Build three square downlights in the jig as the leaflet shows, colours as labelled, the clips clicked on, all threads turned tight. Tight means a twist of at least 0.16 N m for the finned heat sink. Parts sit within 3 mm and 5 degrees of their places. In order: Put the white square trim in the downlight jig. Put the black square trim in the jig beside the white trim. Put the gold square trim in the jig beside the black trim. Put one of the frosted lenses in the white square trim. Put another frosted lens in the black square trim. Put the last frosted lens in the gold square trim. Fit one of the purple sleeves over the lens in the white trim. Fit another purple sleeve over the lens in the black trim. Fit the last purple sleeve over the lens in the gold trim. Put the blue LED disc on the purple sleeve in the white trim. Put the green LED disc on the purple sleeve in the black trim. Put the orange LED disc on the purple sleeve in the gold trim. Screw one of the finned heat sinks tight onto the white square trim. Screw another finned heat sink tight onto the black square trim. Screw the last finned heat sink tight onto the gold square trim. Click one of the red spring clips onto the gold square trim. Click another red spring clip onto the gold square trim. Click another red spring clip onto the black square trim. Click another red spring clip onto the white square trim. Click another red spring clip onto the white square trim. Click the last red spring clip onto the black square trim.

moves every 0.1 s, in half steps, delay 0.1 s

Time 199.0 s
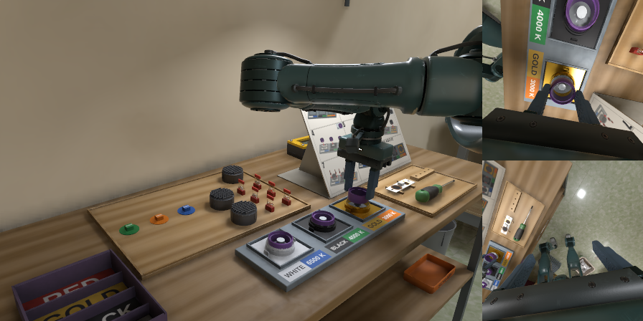C521 R678534458500600500600500491110e744491424 L570596450500600500436500577047e511524407

L500500500
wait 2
L500504497
L500510497
L499516498501500502500
L500520500
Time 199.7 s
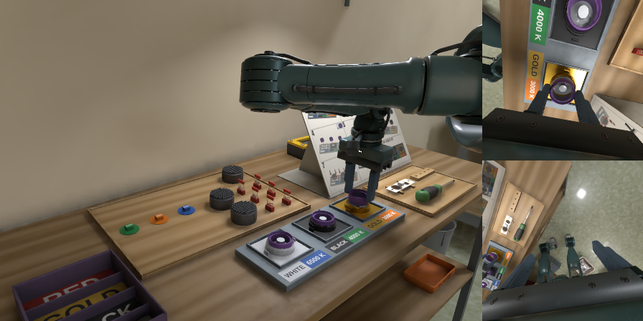C521 R679534458500600499600500491110e744491424 L570598449499600500436499577047e511525407

L500516500
L500510500
hold
hold
hold
L500500500500500500510
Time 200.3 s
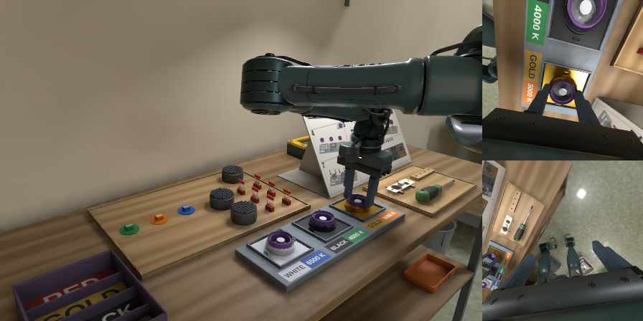C521 R679534458500600499600500491110e744491424 L570600449499600500436499577047e511526407

L500500500500500500507
hold
hold
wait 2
L497480500
L490462500500500500472
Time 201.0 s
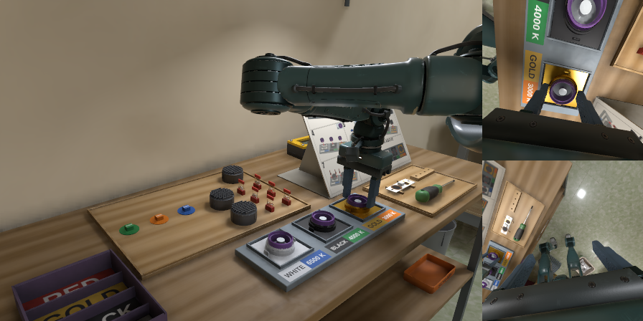C521 R678534458500600499600500491110e744491424 L570600449499600500436499577054e511525407

L457460501
L423470500
L403484500
L396494501
L393500500498502501500
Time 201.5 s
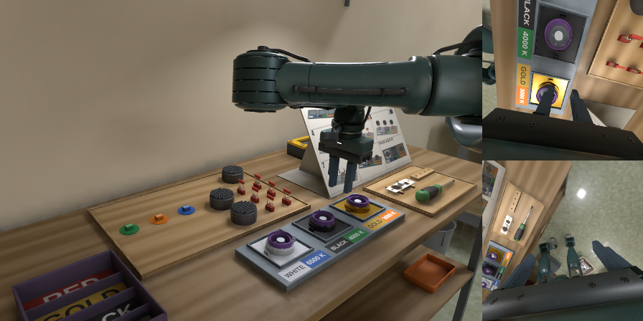C521 R678534458500600499600500491110e744491424 L553592449500600500436500577026e507521390

L393500500
L392502499e496496450
L392502499e498500458
L393500500501502502500e500500467
L395500499
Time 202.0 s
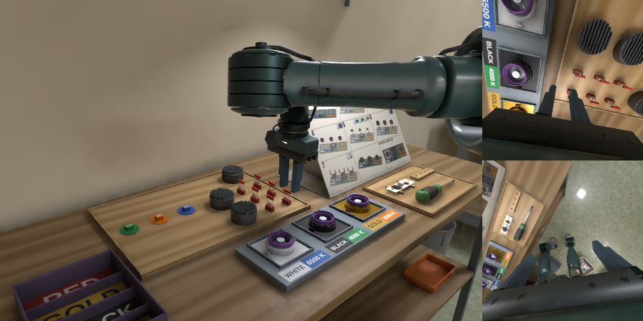C521 R679534458500600499600500491110e744491423 L523592449500600500437500578026e506519377

L395500499
L393500500500502500500
L393500500
L395500499
L395502499
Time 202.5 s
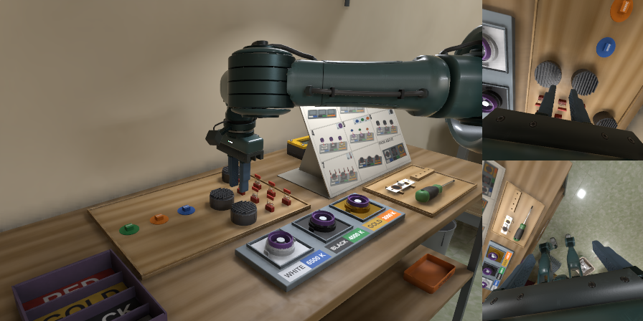C521 R678534458500600500600500491110e744491423 L497592449501600500438500578026e506519376

L396506501
L406520500500502503500
L425534498
L456540499
L484538500
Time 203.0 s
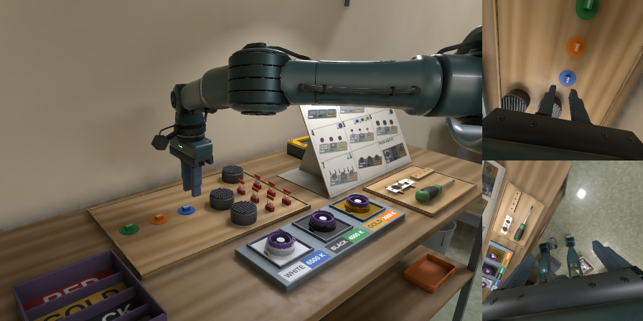C521 R678534458500600500600500491110e744491423 L471597448500600500439500579026e506521386

L497524500
L500508500500500500500
hold
hold
hold
L501508502
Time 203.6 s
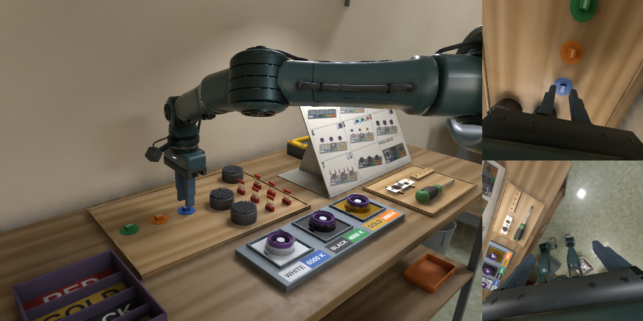C521 R679534458500600499600500491110e744491423 L470601449500600500439500579026e506521388

L501518502500500500493
L500522500
L500518500
L500510500
hold
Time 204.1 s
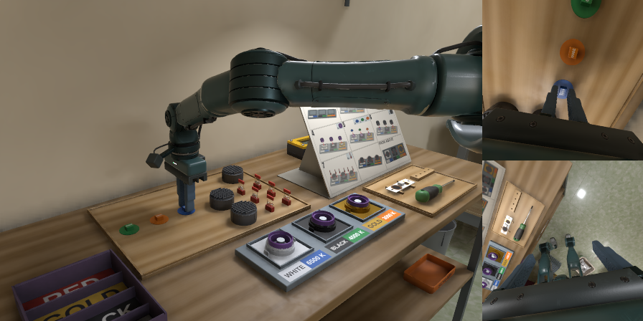C521 R678534458500600499600500491110e744491423 L470605449500600500439500579019e507522390

hold
L500500500500500500490
hold
hold
hold
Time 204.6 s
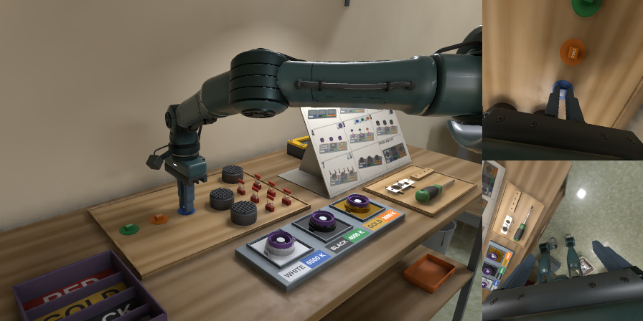C521 R678534458500600499600500491110e744491423 L470605449500600500439500579012e507522390

hold
L500500500500500500496
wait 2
L500480500
L503458498
L520440484e494490451
L541436468500498500500e496492427
L558454451
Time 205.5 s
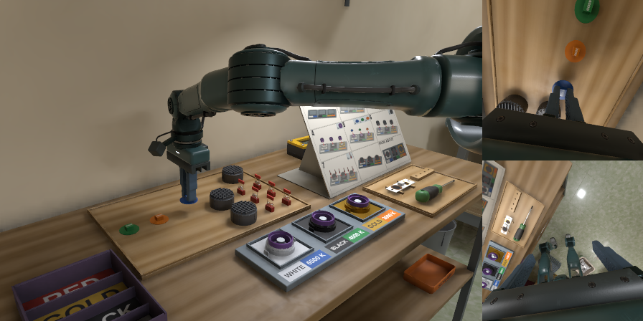C521 R679534458500600499600500491110e744491423 L474594445499600500438499579012e506520380

L572478440
L582492435
L583498434500498497500e516488421
L583500434e520492425
L585502433e524488430
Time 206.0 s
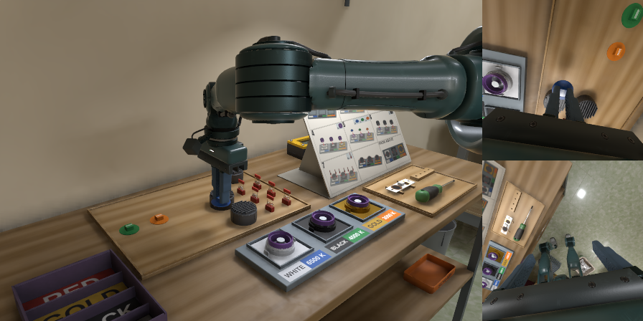C521 R678534458500600499600500491110e744491424 L495591428499600501437499578012e510516357

L585502433499498498500e528486432
L582504433e530486435
L576506438499498498500e529486444
L569512445e527486453
L550518460
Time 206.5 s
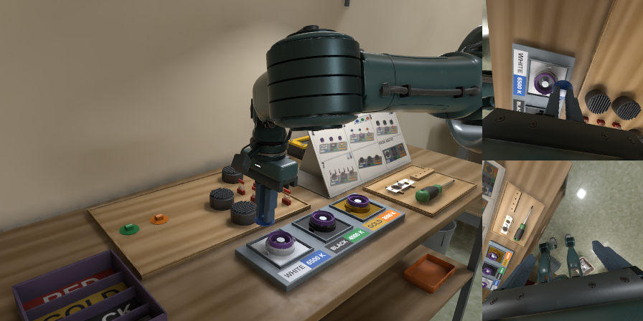C521 R678534458500600500600500491110e744491424 L516592411499600500436499577012e518512340

L530520476
L513514490
hold
L500500500
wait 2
L500504500
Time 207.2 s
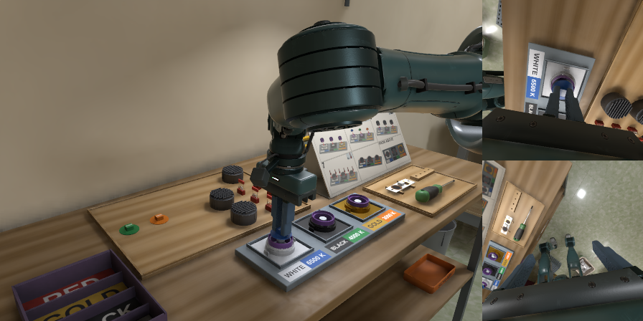C521 R679534458500600500600500491110e744491423 L520595408500600500436500577012e519511339

L500510500
L499512498500498500500
L499510498
L500508500
hold
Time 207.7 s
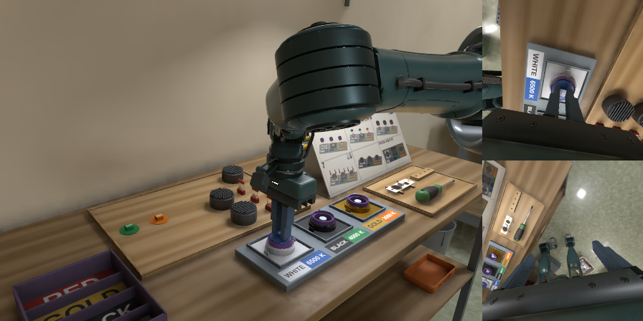C521 R678534458500600500600500491110e744491423 L520598408500600500436500577012e518512340

L498502501
hold
hold
hold
L500500500500500500510
L500500500500500500507
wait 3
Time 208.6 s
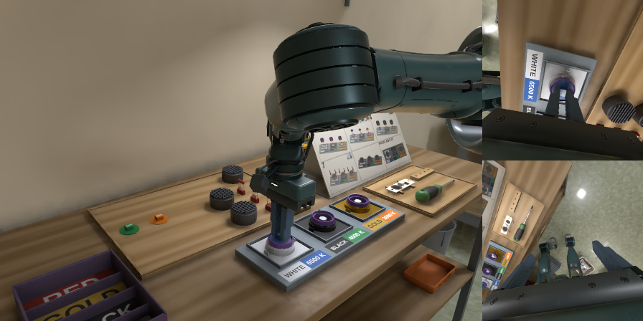C521 R678534458500600499600500491110e744491423 L520598408500600500436500577012e518512340

hold
hold
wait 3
L498480501
L490462503500500500507
L456462509498502501500e502502496
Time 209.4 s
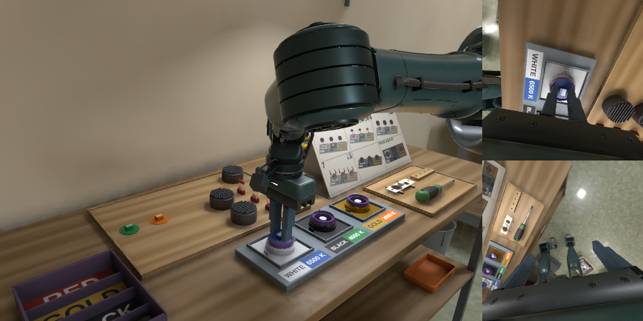C521 R678534458500600499600500491110e744491423 L520595408500600500436500577019e519511339

L420474518497502502500e490508516
L400486525497502505500e481506531
L394496528495502507500e475510540
L393500526495502507500
L393500526497500505500
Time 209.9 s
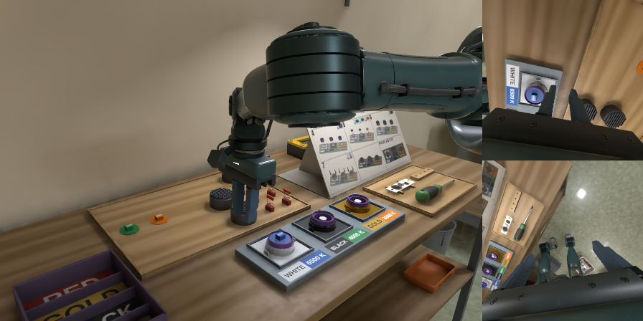C521 R678534458500600500600500491110e744491423 L499590413497600497437500578026e515513344

L393500526497500505500
L391500527496502508500e478514556
L391500527496502508500e478518563
L391502527496502508500e479518573
L393504526495502507500
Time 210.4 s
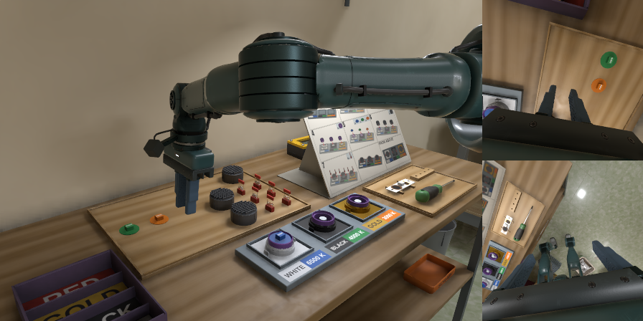C521 R678534458500600500600500491110e744491423 L468590421492599494438500578026e508517364

L395510525495502507500
L405528522495502507500
L422544518496502508500
L450544511
L475538504498502507500
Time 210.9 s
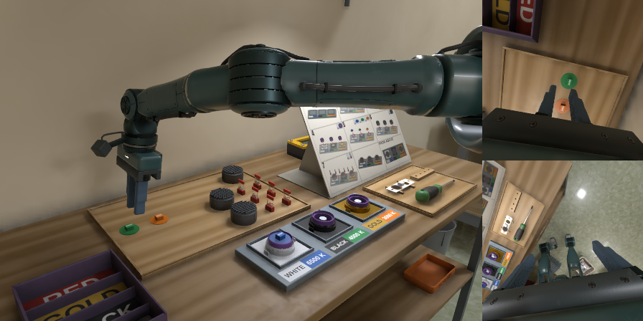C521 R678534458500600500600500491110e744491423 L444597427488599490439500579026e506522388

L492522499
hold
hold
hold
L500512503
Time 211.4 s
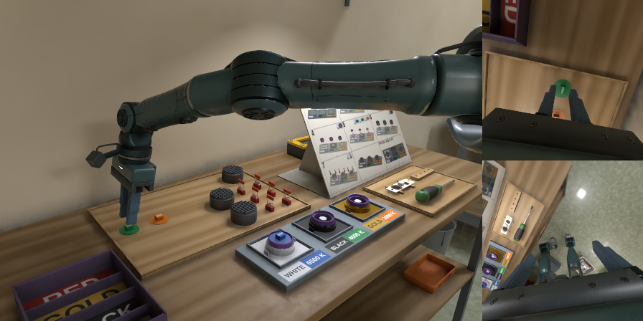C521 R679534458500600500600500491110e744491423 L442600427485598489439500580026e507522390

L500520503500500500493
L501522502
L500518500
L500512500
hold
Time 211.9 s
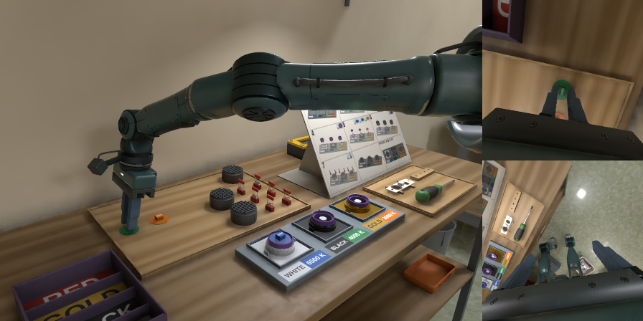C521 R678534458500600499600500491110e744491423 L442605428485598490440500580019e507524393

hold
L500500500500500500490
hold
hold
hold
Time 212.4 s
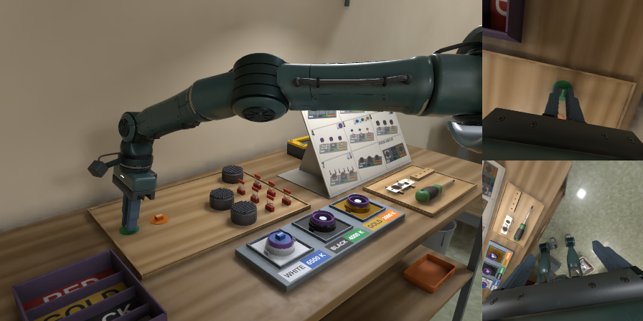C521 R679534458500600499600500491110e744491423 L442605428485598489440500580012e507524393

hold
L500500500500500500496
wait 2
L500478500
L506458501
L528444500499500498500
L554438501
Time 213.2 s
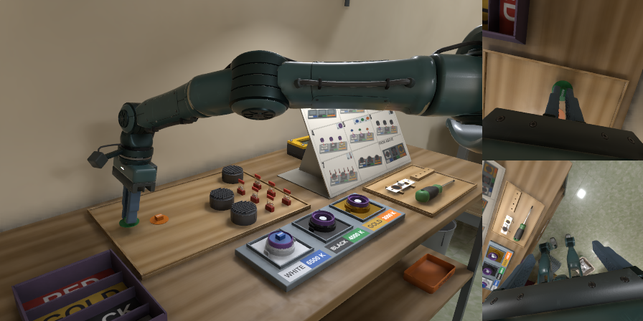C521 R678534458500600499600500491110e744491423 L444598428486598489440500580012e506521387

L580454501500498500500e499486412
L600478500
L609496503
L611500502500498497500
L612502500
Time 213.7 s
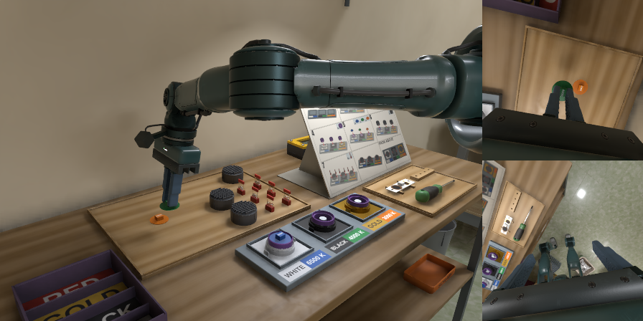C521 R678534458500600499600500491110e744491424 L470591428485598489439499579012e507517368

L612504500e507496467
L612504500e504502479
L612504500500498497500e503500488
L612502500e502496496
L611504499e500500503
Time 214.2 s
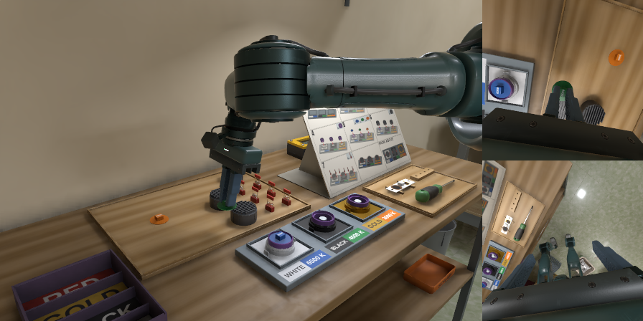C521 R678534458500600499600500491110e744490424 L497591428485598490438499578012e508516362

L611502502498498497500e496502511
L611500502e494502525
L610502500499498498500e492504529
L608502501e491508540
L602506501
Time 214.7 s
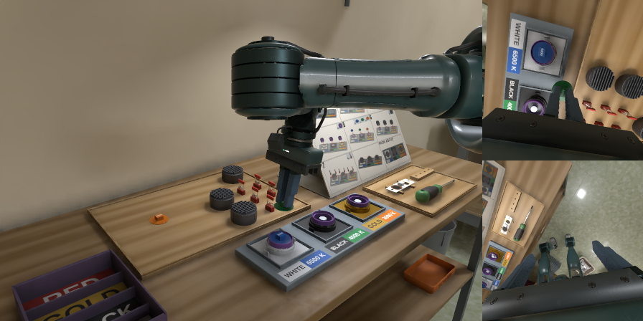C521 R679534458500600499600500491110e744491423 L526591428485598489437500578012e507517366

L591512499499498498500
L566518499
L538520500
L517514499
hold
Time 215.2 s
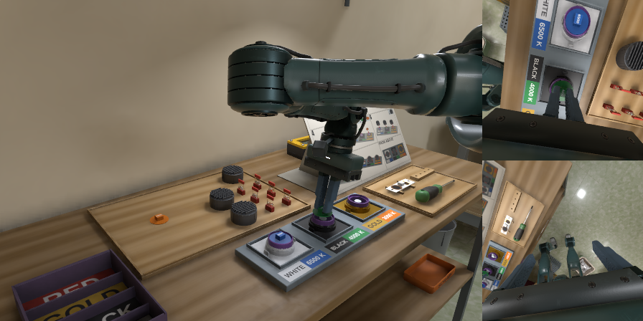C521 R678534458500600499600500491110e744491424 L545595429486598488436500577012e506519380

hold
hold
L500504503
L500508503498500501500
L500510500
L500510500
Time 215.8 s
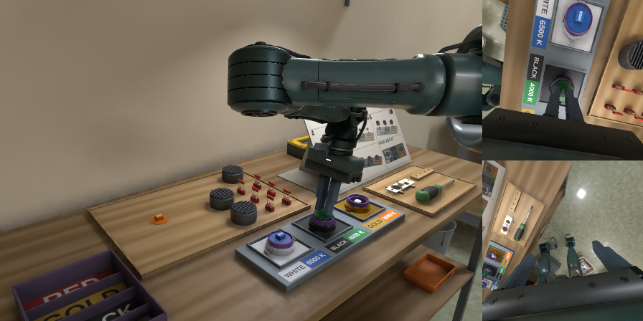C521 R679534458500600499600500491110e744491423 L545596429486598488436500577012e506519382

L500508500
L500506500
hold
hold
hold
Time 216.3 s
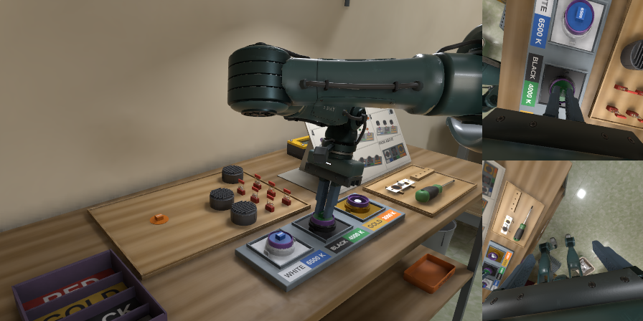C521 R679534458500600500600500491110e744491424 L545598429485598488436500577012e506520382

L500500500500500500510
L500500500500500500507
hold
hold
hold
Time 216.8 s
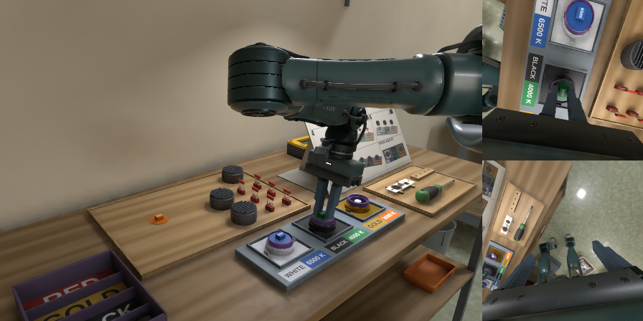C521 R679534458500600499600500491110e744491424 L545598429485598488436500577019e506520382

hold
L497480500
L488462502500500500507
L455462505502500499500
L421472509503500498500e504494438
L402486511505502496500e507496438
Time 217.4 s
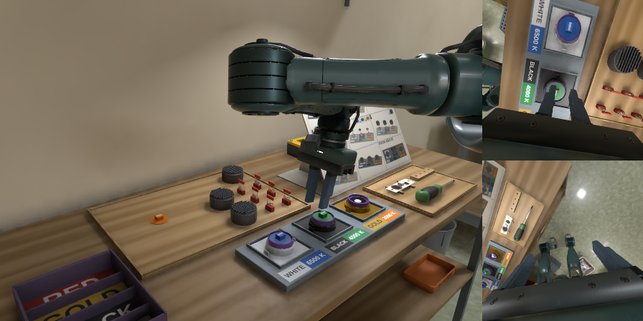C521 R679534458500600499600500491110e744491424 L535591430486598489436500577026e506518373

L396496511503502495500e507496451
L392500512503502495500e507496467
L393500513505502496500e504500476
L395500512503502498500
L393500510503502498500
